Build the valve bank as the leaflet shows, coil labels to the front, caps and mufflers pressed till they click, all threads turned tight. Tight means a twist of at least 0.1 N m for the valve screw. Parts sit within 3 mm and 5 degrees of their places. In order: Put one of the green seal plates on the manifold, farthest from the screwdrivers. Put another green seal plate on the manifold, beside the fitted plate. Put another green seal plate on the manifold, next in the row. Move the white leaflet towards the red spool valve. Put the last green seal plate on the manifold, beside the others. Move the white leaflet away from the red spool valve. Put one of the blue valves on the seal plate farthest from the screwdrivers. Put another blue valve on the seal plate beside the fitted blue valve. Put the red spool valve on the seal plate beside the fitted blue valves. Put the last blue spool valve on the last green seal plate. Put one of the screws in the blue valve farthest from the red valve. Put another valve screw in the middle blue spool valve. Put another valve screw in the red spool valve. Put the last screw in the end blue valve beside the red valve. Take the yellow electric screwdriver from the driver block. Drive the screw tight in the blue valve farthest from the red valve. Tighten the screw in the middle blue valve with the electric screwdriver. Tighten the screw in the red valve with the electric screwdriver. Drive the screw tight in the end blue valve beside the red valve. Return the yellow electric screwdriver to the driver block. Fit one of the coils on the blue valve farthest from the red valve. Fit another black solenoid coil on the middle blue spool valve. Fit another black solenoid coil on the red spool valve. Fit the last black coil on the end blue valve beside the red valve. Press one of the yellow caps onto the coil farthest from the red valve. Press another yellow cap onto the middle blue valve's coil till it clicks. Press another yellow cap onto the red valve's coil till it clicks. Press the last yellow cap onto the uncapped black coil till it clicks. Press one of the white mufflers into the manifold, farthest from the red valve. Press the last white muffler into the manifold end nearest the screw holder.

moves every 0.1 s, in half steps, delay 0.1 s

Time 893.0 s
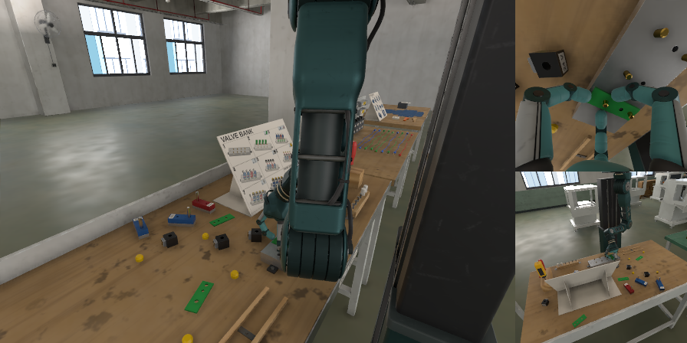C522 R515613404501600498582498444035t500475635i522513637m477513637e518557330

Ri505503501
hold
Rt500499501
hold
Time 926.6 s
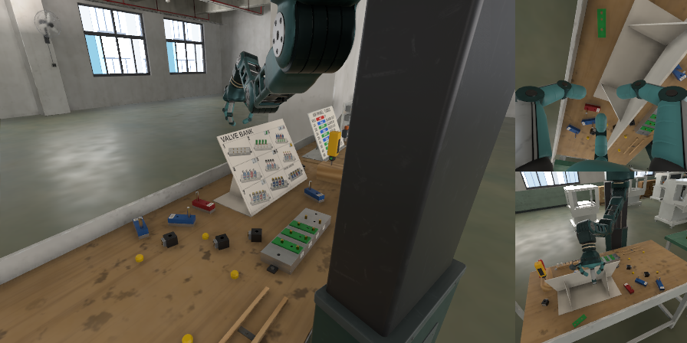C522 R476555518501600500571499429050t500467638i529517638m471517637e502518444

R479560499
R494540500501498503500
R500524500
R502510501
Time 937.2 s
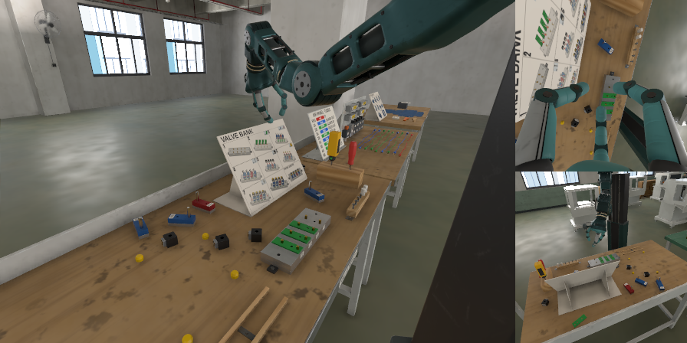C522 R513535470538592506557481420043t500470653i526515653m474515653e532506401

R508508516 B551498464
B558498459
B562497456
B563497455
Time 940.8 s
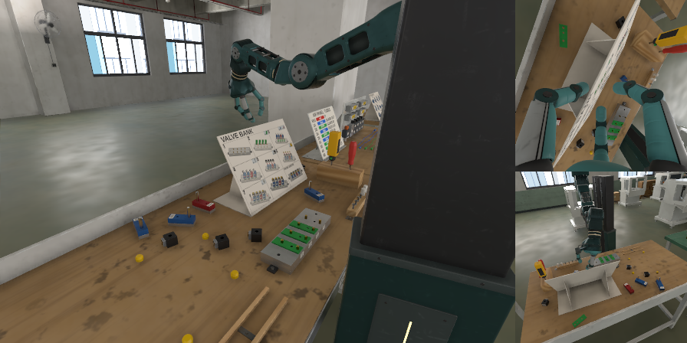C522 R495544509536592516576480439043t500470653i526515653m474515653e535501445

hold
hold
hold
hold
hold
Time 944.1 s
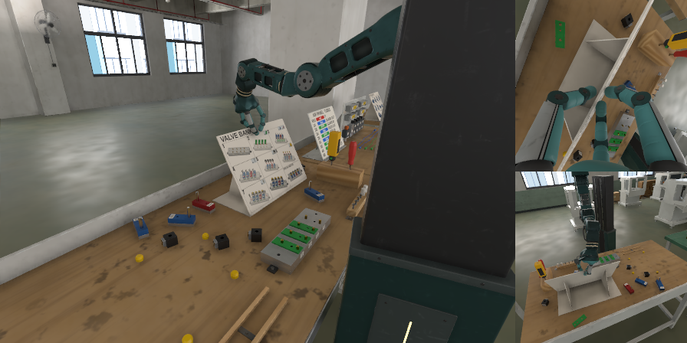C522 R499557511535592516578481440016t500484653i513507652m485509653e538507444

Rt500505500i495497500m505497500
Rt500503500i495497500m506496499
Rt500500499i495497500m507496499
Ri499499499m508495498
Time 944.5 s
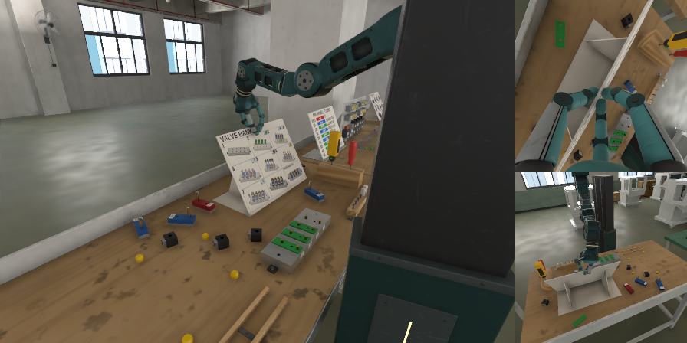C522 R499557511535592516578481440008t500487653i508505653m487507654e538506444

Rt500504499i498499499m504497498
Rt500514494i488493492m513493491
Rt500521489i478487484m524486482
Rt500526484i472484476m530483475
Rm527484478
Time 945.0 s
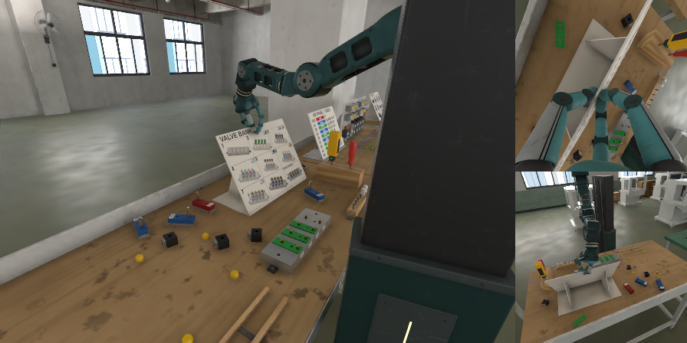C522 R499557511535592516578481440001t500487653i504503652m493504652e538506444

Ri474485477
Rt500526484
Rm526485479
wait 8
R502500499500498503500m525484479
R503498497501498504500t500527483m525484479
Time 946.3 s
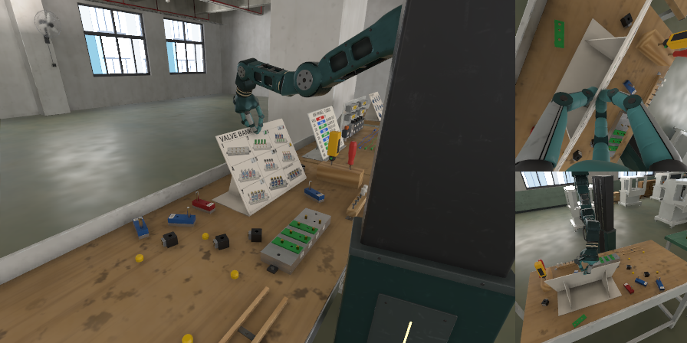C522 R499557511536592516578480440000t500487653i504502651m493504652e538506444

R509494492m527484477
R517490486504500505500
R526486481505500506500
R530484477505500506500
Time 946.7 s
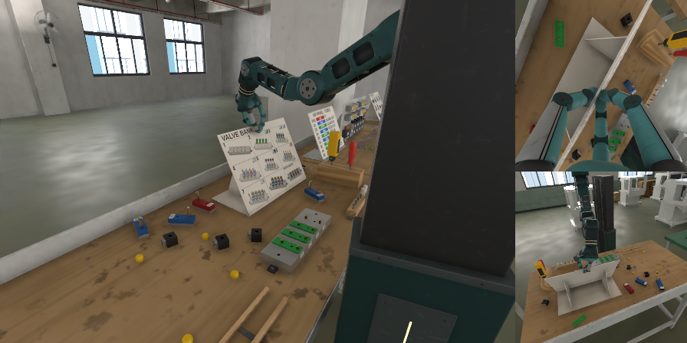C522 R501556509533593518578484440000t500487653i504502651m493504652e541511442

R536482474505500506500
R539482472505500506500
R541482471505500506500t500526484
R541484468504500507500
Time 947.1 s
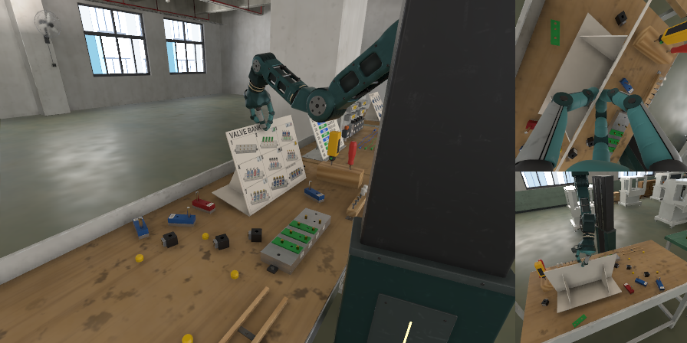C522 R509552503528593521579490440000t500488653i504502651m494504652e547522437

R541484468504500507500m526485478
R541486468505500506500
R538488473504500505500
R535488476504500505500
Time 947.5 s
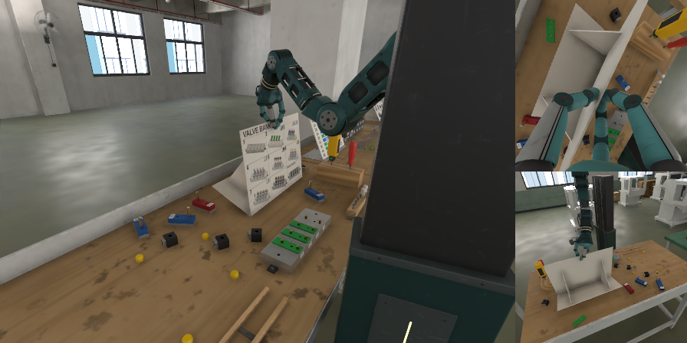C522 R518549496523594525579496439000t500489652i504502651m494504652e554530431

R529490478503500503500
R521492482503500503500
R515494487
R509494492501500502500
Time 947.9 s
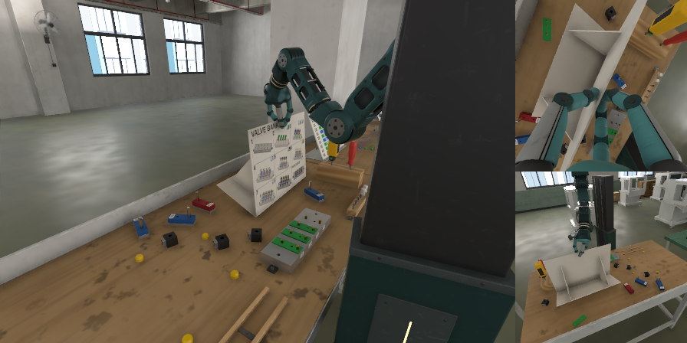C522 R523547492521594527580500440000t500489652i504502651m494504652e558535428

R505490496
R502484499
R500486500
hold
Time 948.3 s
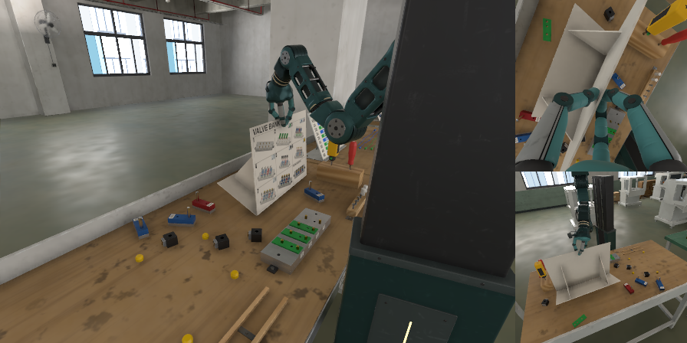C522 R524545492520594527580500440000t500489652i504502651m494504652e559535428

hold
R500496497
R499494496500498500500
R494494492500494500500
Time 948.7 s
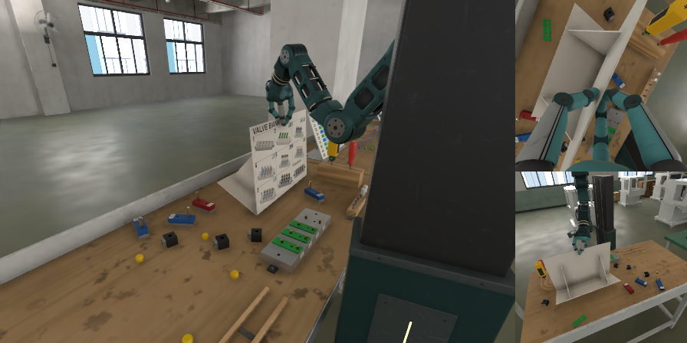C522 R524545492520594527580500440000t500489652i504502651m494504652e559535428

R491498489500490500500
R488498486500486500500
R486498483501482502500
R483498480501480502500
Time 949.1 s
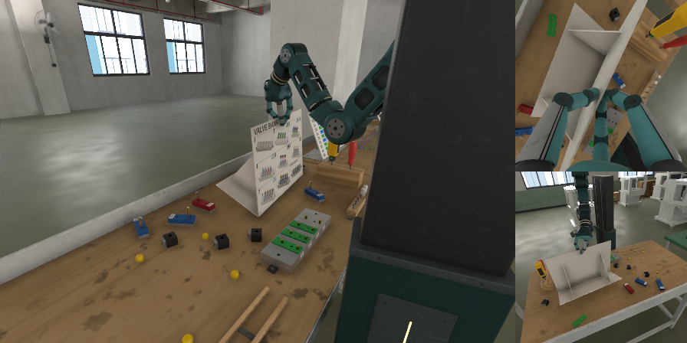C522 R522544489518594529585500447000t500489652i504502651m494504652e558535427

R483498477500478500500
R482498479500476500500
R482498479500476500500
R482498479500478500500
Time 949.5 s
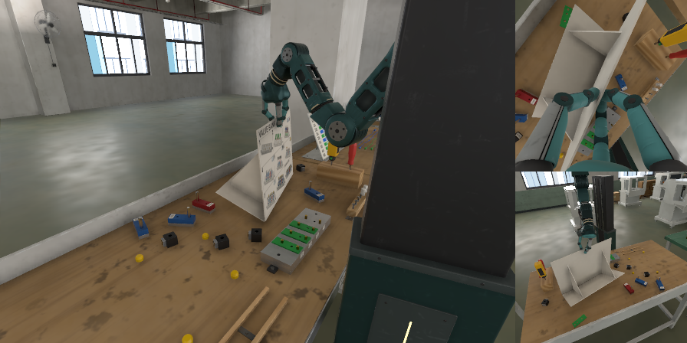C522 R518544485513594532592500462000t500489652i504502651m494504652e559536425

R482498479498478501500
R483498480498478501500
R486498483500482500500
R488498486501484502500
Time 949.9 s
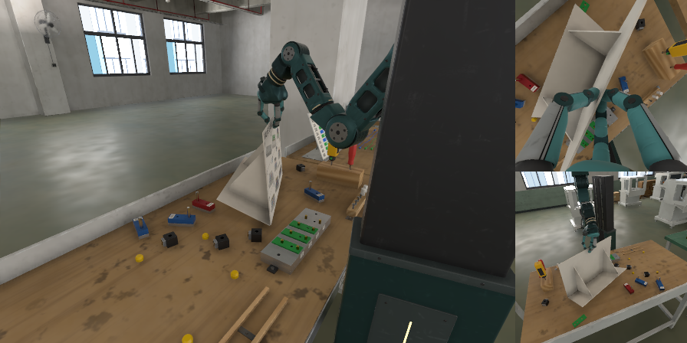C522 R514544481508594533597500477000t500489652i504502651m494504652e559537424

R491498489500488503500
R494498492498492501500
R496498495500494500500
hold
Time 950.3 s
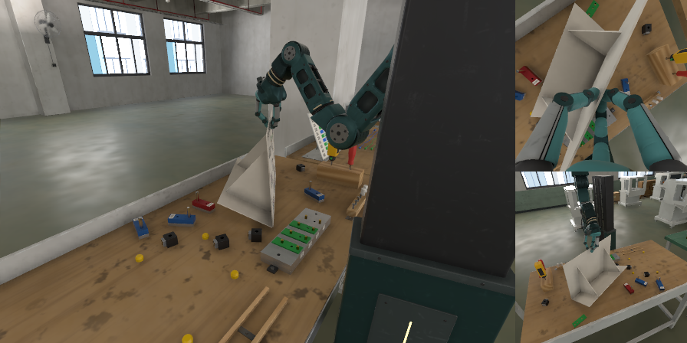C522 R512544479505594534599500485000t500489652i504502651m494504652e559537423

hold
hold
R500506497
R502512496
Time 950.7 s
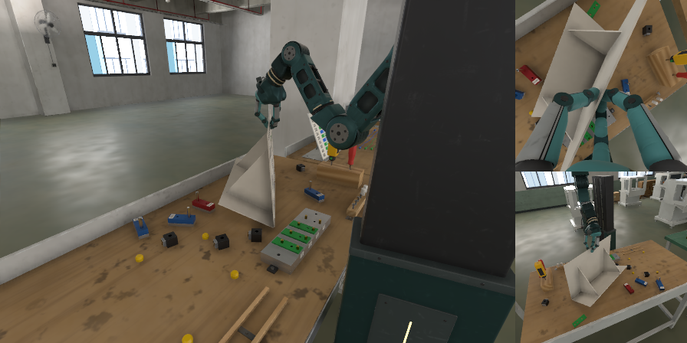C522 R511545479504594534599500486000t500489652i504502651m494504652e559537423

R502512496
R500510497
R497508500
R493504501499500498500
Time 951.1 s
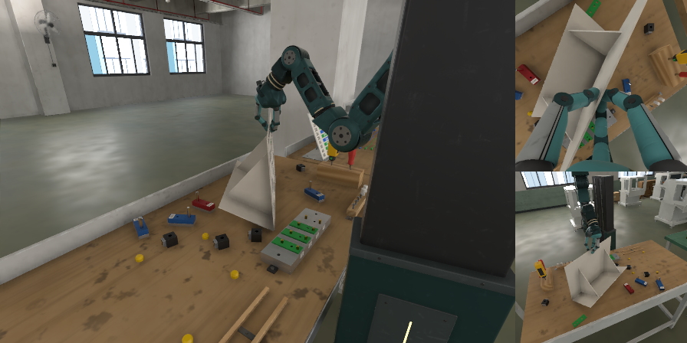C522 R511548478505594534599500486000t500489652i504502651m494504652e560538422

R487502500
R479500500500500497500
R473500499500500494500
R467500502
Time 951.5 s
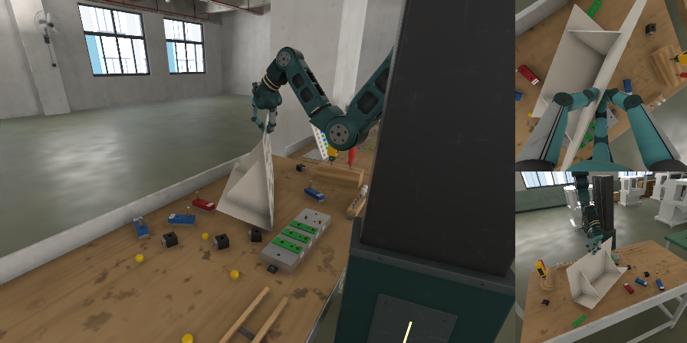C522 R508548478507594533599498486000t500489652i504502651m494504652e558537422

R462502501499500496500
R459506501499500493500
R456506501499500493500
R454510502499500493500
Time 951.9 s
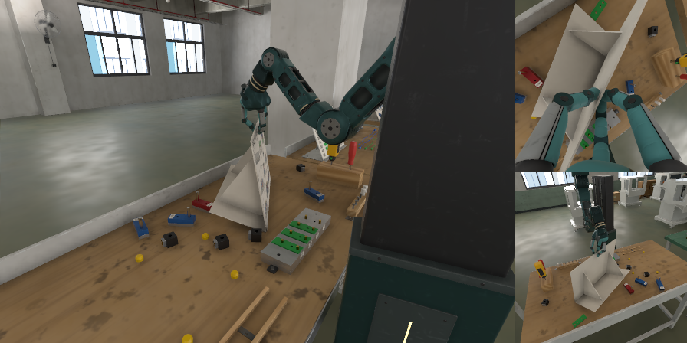C522 R500549479512594533599493486000t500489652i504502651m494504652e552534423

R454514502500500494500
R456516501500500494500
R459518501498500494500
R462520501498500494500
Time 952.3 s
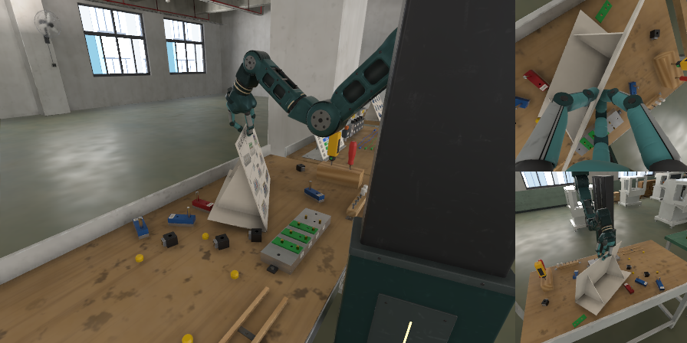C522 R490552480517593533598487486000t500488653i504502651m494504652e545529424

R469520500499500496500i474485478
R473520499499500496500
R479520500
R486518499499500498500
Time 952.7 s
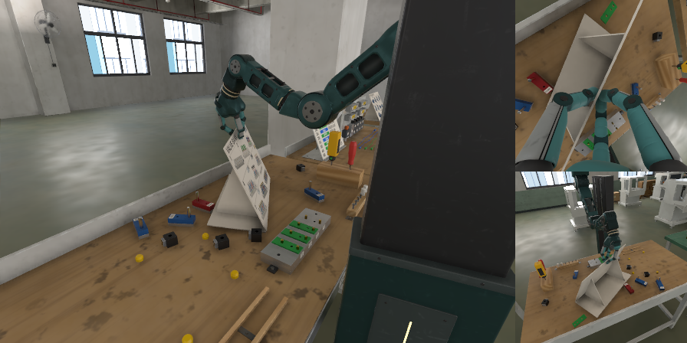C522 R482555480522592532597482486000t500488653i504502651m494504652e539523425

R493514498
R497512500497502500500
R502512499
hold
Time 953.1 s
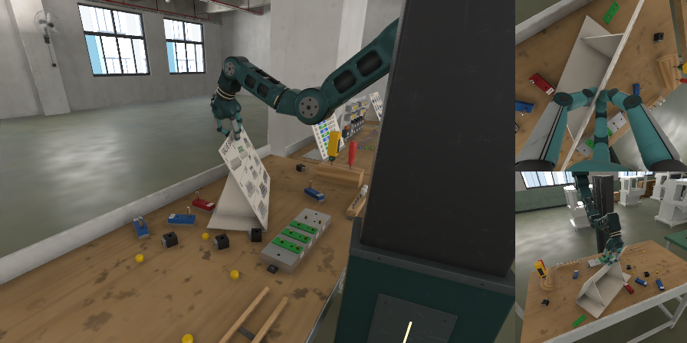C522 R480556480523592532597481486000t500487653i504502651m494504652e537521426

hold
R500498500500500500500
hold
hold
hold
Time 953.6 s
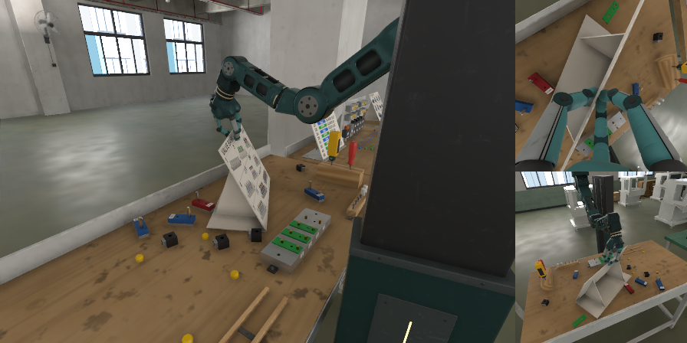C522 R480556480524592532597480487000t500488653i504502651m494504652e536520426

R500498500500500500500
hold
Ri475486478
Rm525485478
Rt500525484i477487479m524486479
R500500500t500512494i489494492m511494492
Rt500499500i502501500m497501500
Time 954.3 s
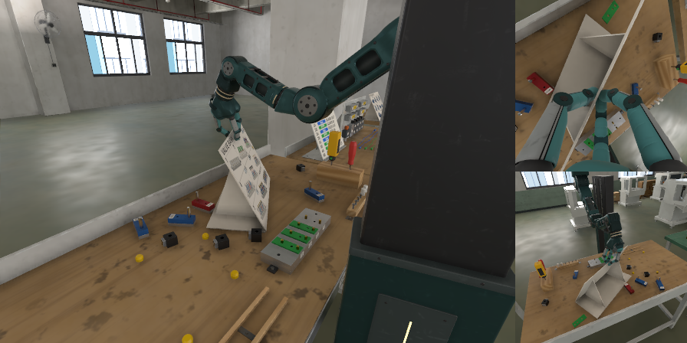C522 R480556480524592532597479487000t500488653i504502651m493504651e536520426

Ri504502500m496502500
Rt500498500i504502500m496502500
Ri504502500m497502500
Rt500497499i503502500m497502500
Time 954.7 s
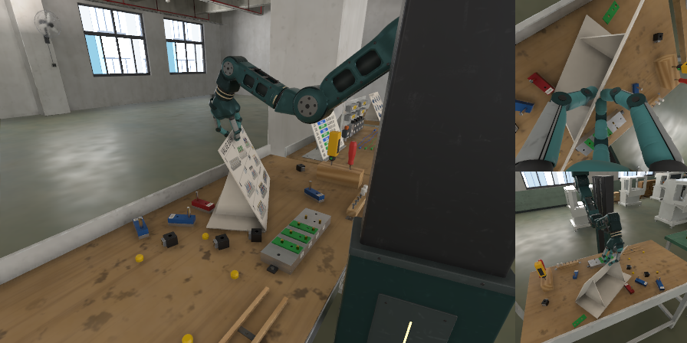C522 R480556480524592532597480487007t500485654i507504651m489506651e536520426

Rt500492499i510506501m492504501
Rt500488499i512507502m490505501
Rt500490499
Rt500494499
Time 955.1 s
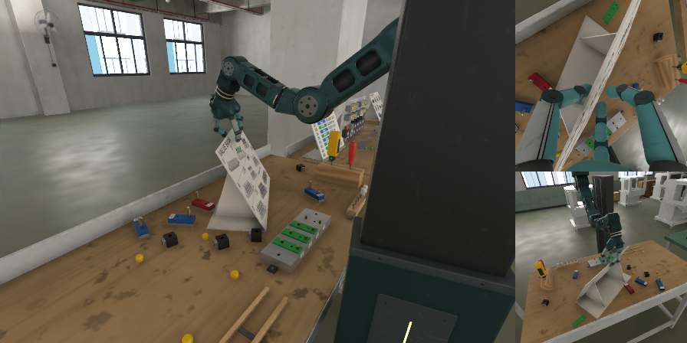C522 R480556480524592532597480487029t500474653i517510652m481511652e536520426

R502494496498500501500t500499499m499501500
R499486490500502503500t500504500
R497478487t500506500
R494472487500500500500t500507500
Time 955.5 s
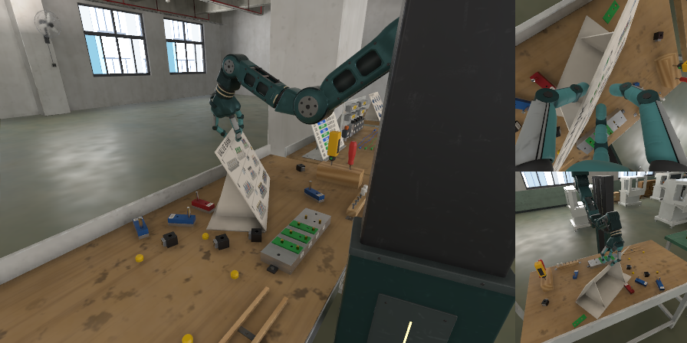C522 R479554479523592532597481486034t500472652i521512653m479512652e536521426

R492468488t500506500m501499500
R492466488
R494466490
R494466490t500500499
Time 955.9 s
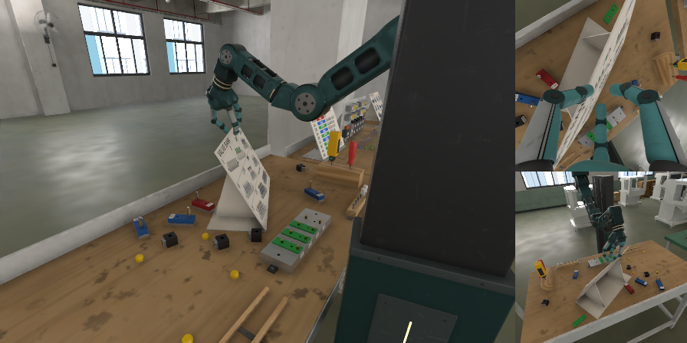C522 R478547476523592532597481486029t500479653i521512653m480512652e534519425

R495474491t500498500
R496488495
hold
hold
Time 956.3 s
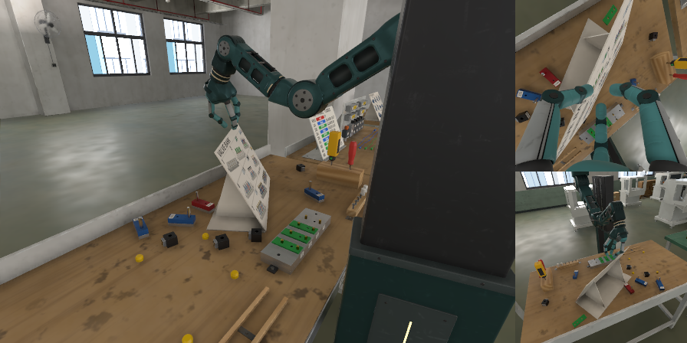C522 R477543475523592532597481486030t500477652i521512653m480512652e532517425

hold
Rt500496501i503502501m496502501
Rt500480505i516510505m483510505
Rt500462505i535520504m464521505
Rt500450500i542524500m456525500
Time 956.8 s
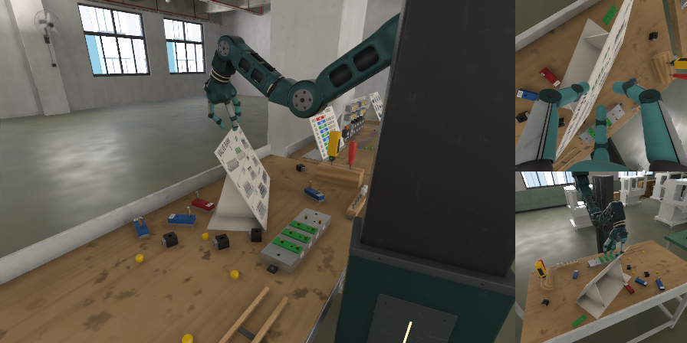C522 R477543475523592531597481486054t500464656i530517656m470517656e532516425

Rt500462496i536521495m464521495
Rt500477495
Rt500489496
hold
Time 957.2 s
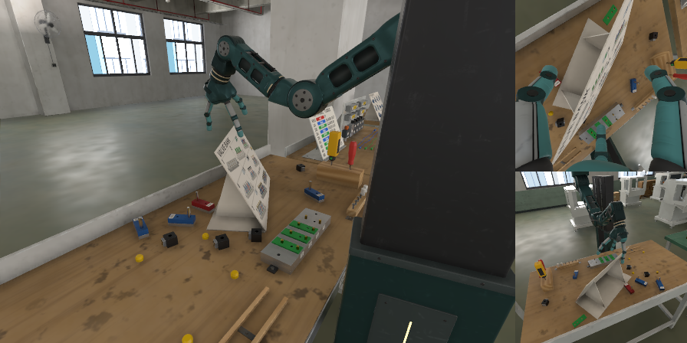C522 R477543475523592531597481486147t500418654i571541653m429541653e532517425

hold
R500496500t500502501
R500480500t500513501i495497500m505497500
R506460500498498501500t500514501i490494500m510494500
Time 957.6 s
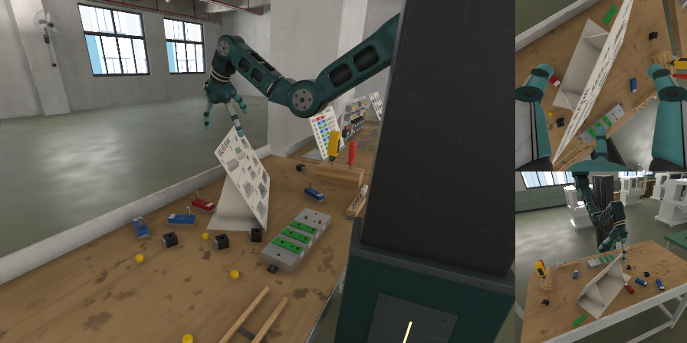C522 R477542475523592531597481486148t500416653i572542653m428542653e532516425

R524438503495494507500t500510499i490494499
R546422508491488511500t500506499i491495499m509495499
R569428513486484517500t500504499i491495499m509495499
R587444515483480523500t500505500i489494500m510495500
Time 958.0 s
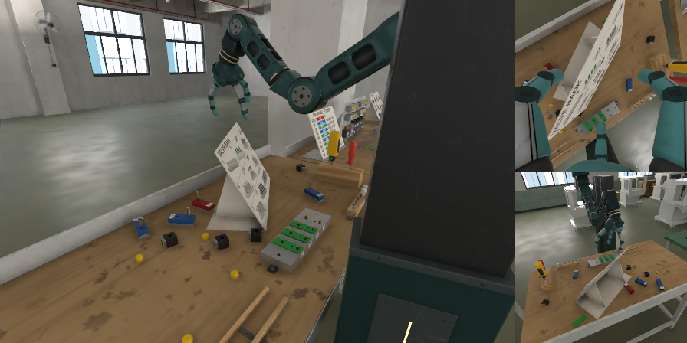C522 R483529476515595529599486493121t500431653i559534652m440535653e533515429

R599462518482478528500t500506500i489494500m510494500
R603474520483476533500t500507500i489493500m511494500
R605490518483476533500t500508500i489494500m510494500
R602504515485478529500t500508500i489494498m510494500
